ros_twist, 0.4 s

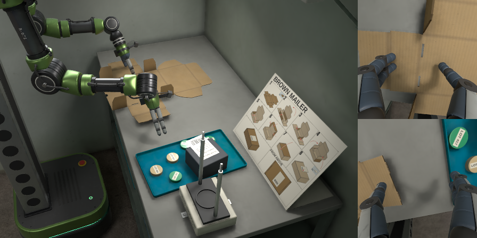R 493 -329 867, 18 -8 -98, -15 -99 6, 126, tips 0 -75 145, 12 74 147, -12 74 146. L 500 133 839, 25 4 -97, 4 -100 -3, 88, tips 0 53 145, 12 -52 147, -12 -52 147. Base. Camera 175 -1364 1814, 28 70 -66, 93 -37 0

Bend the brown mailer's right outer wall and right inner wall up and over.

right_twist: {linear: {x: -0.038, y: -0.023, z: -0.008}, angular: {x: -0.15, y: 0.17, z: -0.66}}
right_gripper: {position: 0.126}
right_thumb: {thumb_x: 0.000, thumb_y: 0.000, thumb_z: 0.000}
right_index: {index_x: 0.000, index_y: 0.000, index_z: 0.000}
right_middle: {middle_x: 0.000, middle_y: 0.000, middle_z: 0.000}
left_twist: {linear: {x: -0.015, y: 0.000, z: -0.068}, angular: {x: 0.00, y: 0.00, z: 0.00}}
left_gripper: {position: 0.090}
left_thumb: {thumb_x: 0.000, thumb_y: 0.000, thumb_z: 0.000}
left_index: {index_x: 0.000, index_y: 0.000, index_z: 0.000}
left_middle: {middle_x: 0.000, middle_y: 0.000, middle_z: 0.000}
cmd_vel: {linear: {x: 0.000, y: 0.000}, angular: {z: 0.000}}
